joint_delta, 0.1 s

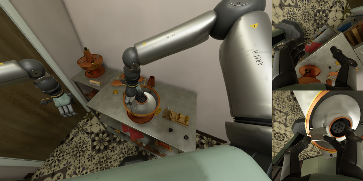R joints 120 16 -119 112 -61 19 -125, 465 -51 254, 1 0 -100, 64 -77 1, 32, tips 0 -27 145, 23 78 145, 0 23 147, -23 78 145. L joints 112 56 -121 106 -75 8 -33, 503 341 210, 0 0 -100, 99 16 0, 74, tips 0 47 145, 23 -44 146, 0 -45 147, -23 -45 147. Torso joints 806. Base. Head -10 48. Camera 133 -12 730, 65 -11 -75, -17 -99 0

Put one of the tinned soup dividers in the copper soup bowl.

R494500496499503493499485t500513496i500500500m500480494r500500500 L500500500500500500500501t500500500i500500500m500500500r500500500 B500500500
